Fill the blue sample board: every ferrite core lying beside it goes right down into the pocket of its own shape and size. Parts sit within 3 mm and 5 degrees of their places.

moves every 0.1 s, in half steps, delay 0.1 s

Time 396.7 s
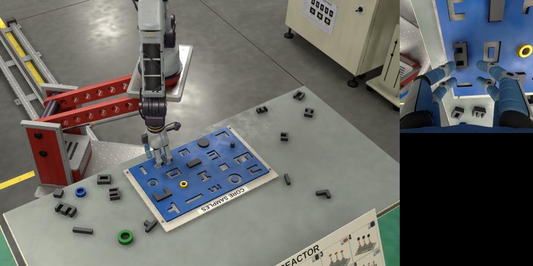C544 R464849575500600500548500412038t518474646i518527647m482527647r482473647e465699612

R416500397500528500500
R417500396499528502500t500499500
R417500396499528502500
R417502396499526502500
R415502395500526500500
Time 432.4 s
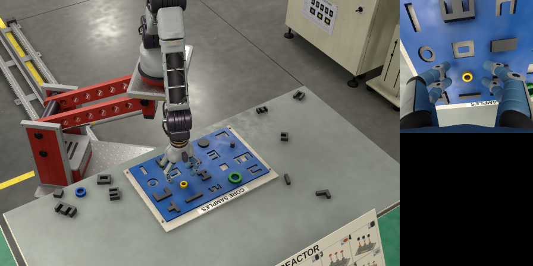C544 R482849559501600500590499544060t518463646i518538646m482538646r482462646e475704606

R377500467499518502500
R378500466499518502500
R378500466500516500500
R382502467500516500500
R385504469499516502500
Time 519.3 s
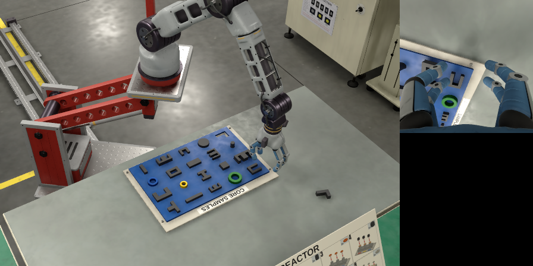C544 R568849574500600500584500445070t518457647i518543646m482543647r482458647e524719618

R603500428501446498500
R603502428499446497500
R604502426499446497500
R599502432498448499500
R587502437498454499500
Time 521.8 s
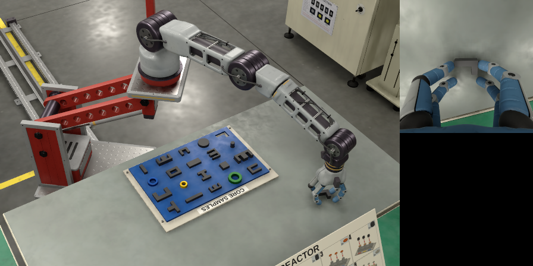C544 R609858544500600500598500520041t518472647i518529646m482526646r482475646e542772606

Rt500517494i500475492m500478492r500522492
Rt500513496i500480494m500488496r500512496
Rt500509498i500485496m500501501r500499501
Rt500506499i500489498m500509504r500490504
Rt500504499i500492498m500511504r500489504
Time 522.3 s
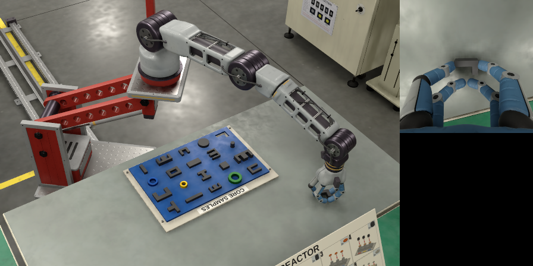C544 R609858544500600500598500520040t518473647i518528646m482512643r482488643e542772606

Rt500503499i500494499m500509503r500491503
Rt500503499i500496499m500507502r500493502
Rt500507499i500491498m500499500r500501500
Rt500513496i500483495m500490496r500510496
Rt500517494i500476492m500483493r500517493
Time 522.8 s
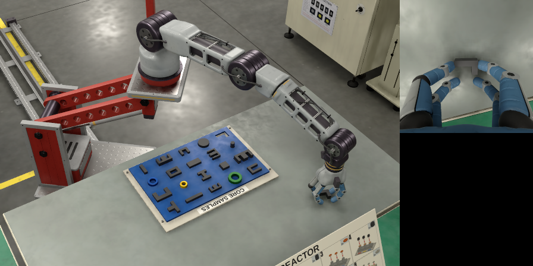C544 R609858544500600500598500520040t518472647i518528646m482520645r482480645e542772606

Rt500516495
Rt500518495i500473491m500491497r500509497
hold
hold
hold
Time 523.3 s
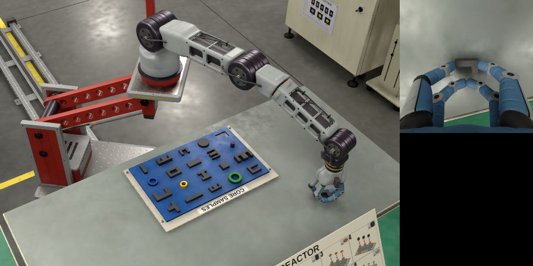C544 R609858544500600500598500520038t518474647i518528646m482506640r482494640e542772606

R500488500
R496474503
R484450514500498500500
R467440528500496500500
R446446544500492500500
R429472558500492500500
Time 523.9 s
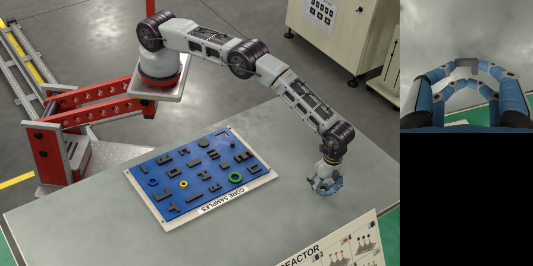C544 R606849547500600500598500521038t518474647i518528646m482506640r482494640e540758608

R416488569500490500500
R410494577502488501500
R404498581502488501500
R401500581502488501500
R401500581502488501500
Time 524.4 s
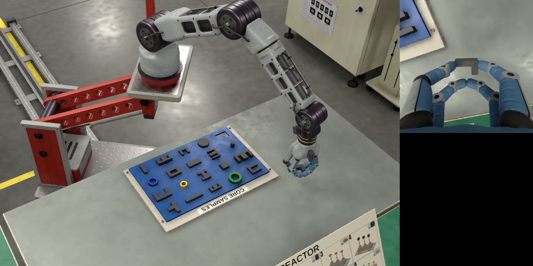C544 R586845564501600499595500530038t518474647i518528646m482506640r482494640e530727616

R403500582501488503500
R403500582501488503500
R403500582502488501500
R402498580502488501500
R404498581502488501500
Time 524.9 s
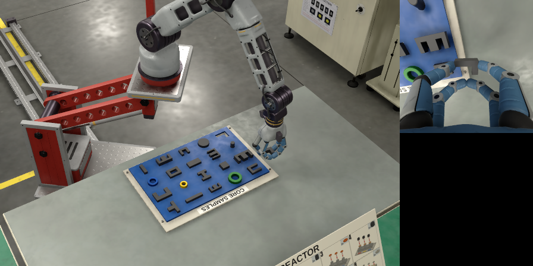C544 R559846586501600500591499541038t518474647i518528646m482506640r482494640e517706626

R404500581502486501500
R404500581502486501500
R405502579499488502500
R410506577499490502500
R426518563502490501500
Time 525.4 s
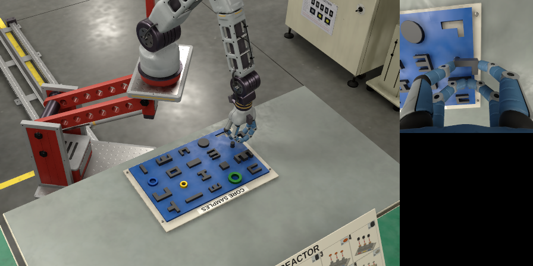C544 R537846605501600500587500550038t518474647i518528646m482506640r482494640e509697633

R449530541
R474534520502496501500
R489524508
R499514502
R500506500
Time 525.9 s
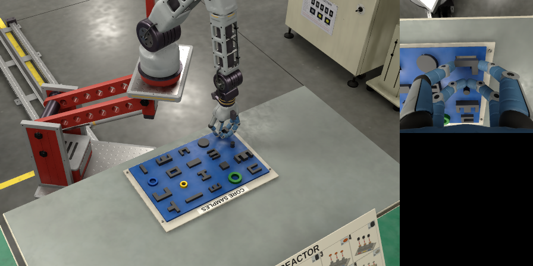C544 R526852614500600500584500555038t518474647i518528646m482506640r482494640e509698631

hold
R500498500
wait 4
R498502499500502500500
R499506497
R498508499
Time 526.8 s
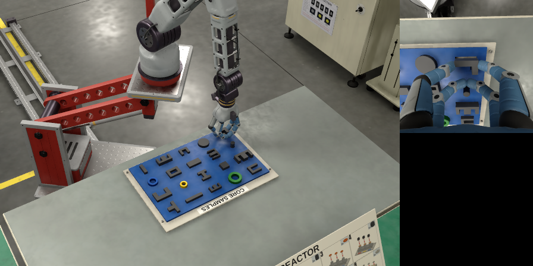C544 R526853614500600500584500554038t518474647i518528646m482506640r482494640e509699631

R500510500
R500510500
R500510500
R500504500
hold
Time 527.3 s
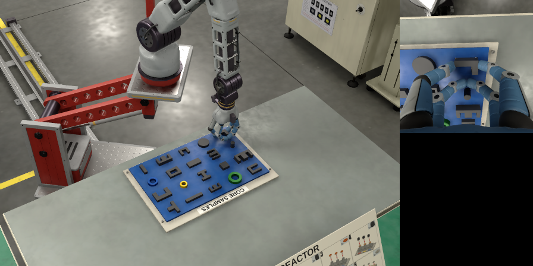C544 R526855614500600500584500554038t518474647i518528646m482506640r482494640e511700629

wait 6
Rt500512497i500482495m500498499r500502499
R500498500t500503499i500496499m500499500r500501500
Rt500499500i500501500m500501500r500499500
hold
Rm500501500r500499500
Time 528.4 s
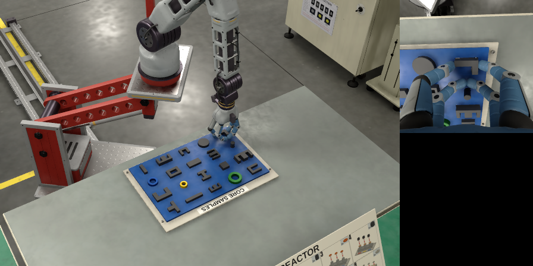C544 R526855614500600500584500554042t518472647i518530646m482507641r482493641e511700629

Rt500499500i500501500m500501500r500499500
Rt500496500i500503500m500504500r500496500
Rt500493500i500507500m500513503r500487503
Rt500495500i500505500m500519505r500481505
Rt500499500i500502500m500517505r500483505
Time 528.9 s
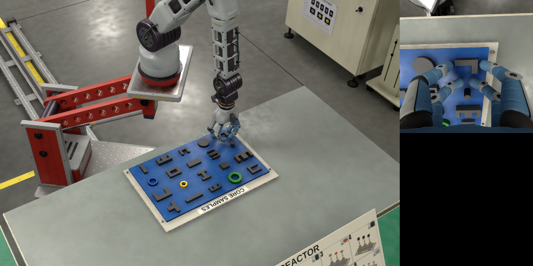C544 R526855614500600500584500554052t518466647i518534647m482516643r482484643e511700629

R500496500m500512503r500488503
R500484500t500497500i500503500m500510501r500490501
R500462500t500493500i500507500m500511500r500489500
R500434500t500490500i500510500m500512500r500488500
R496412491t500490500i500511500m500512500r500488500
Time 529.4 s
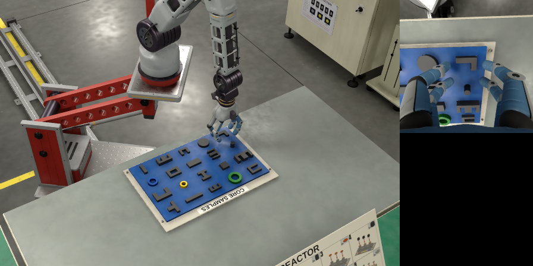C544 R526848614500600500584500554066t518460647i518541647m482538646r482462646e506695634

R483400473t500489500i500511500m500512500r500488500
R468398449t501489500i500511500m500512500r500488500
R452400428t501489500i500511500m500512500r500488500
R443400411t500490500i500511500m500511500r500489500
R436400403t500490500i500511500m500511500r500489500
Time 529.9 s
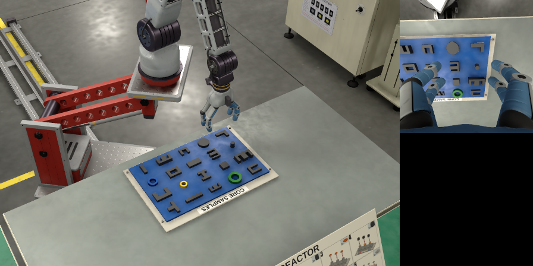C544 R518825603501600500584499554097t519444647i518557647m482555647r482445647e489685645

R435400400t500489500i500511500m500511500r500489500
R436400399t500491500i500511500m500511500r500489500
R436400401t500494500i500508500m500511500r500489500
R440402408t500495500
R449412424
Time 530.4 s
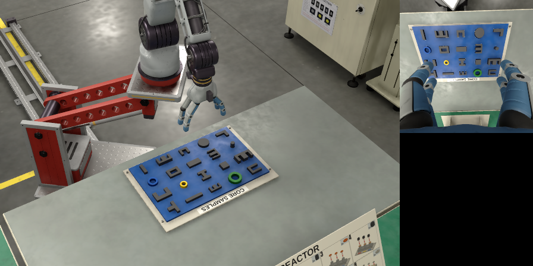C544 R502799578501600500584499554126t519429647i518574647m482573647r482427647e475681649

R467436451
R483462476
R496484491
hold
hold
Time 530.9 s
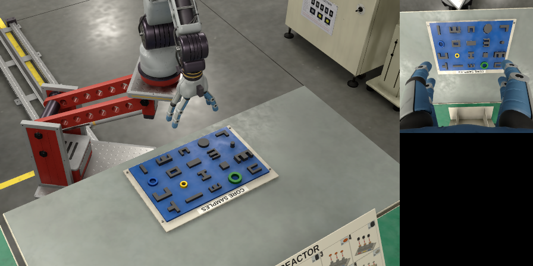C544 R496787569500600500584500554126t519426647i518574647m482574647r482425647e472680649

hold
hold
hold
hold
hold
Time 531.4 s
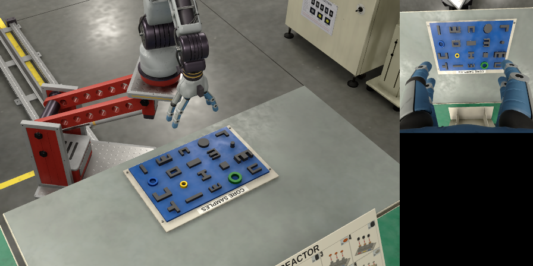C544 R496787569500600500584500554126t519426647i518574647m482574647r482425647e472680649

hold
hold
hold
hold
hold
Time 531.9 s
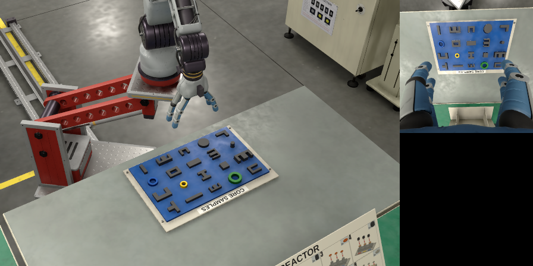C544 R496787569500600500584500554126t519426647i518574647m482574647r482425647e472680649

done
